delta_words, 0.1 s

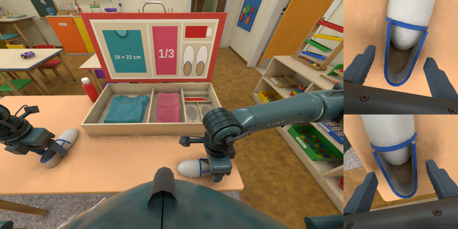R 138 409 169, 17 99 0, 1 0 100, 72. L -430 408 220, 1 100 7, 100 -1 -4, 72. Base. Head -3 45. Camera 445, 0 71 71, 100 0 0

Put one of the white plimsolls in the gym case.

R right 1 down 4 tipaway 1 L down 5 away 1 B500500500 E501500
